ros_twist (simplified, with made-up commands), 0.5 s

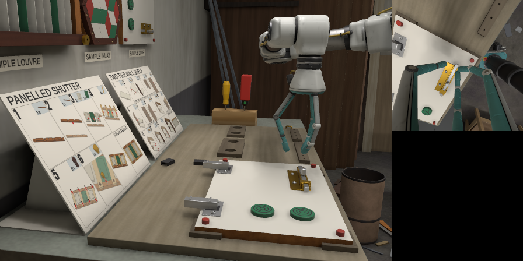R 385 -174 95, 1 1 -100, -84 54 0, 22, tips 0 -38 200, 6 3 199, -6 3 200. Base. Camera 956 596 360, -33 -91 -23, -94 34 1

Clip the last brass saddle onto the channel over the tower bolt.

twist: {linear: {x: -0.123, y: -0.195, z: 0.000}, angular: {x: -0.01, y: 0.00, z: -0.12}}
gripper: {position: 0.022}
thumb: {thumb_x: 0.000, thumb_y: 0.000, thumb_z: 0.000}
index: {index_x: 0.000, index_y: 0.000, index_z: 0.000}
middle: {middle_x: 0.000, middle_y: 0.000, middle_z: 0.000}
cmd_vel: {linear: {x: 0.000, y: 0.000}, angular: {z: 0.000}}
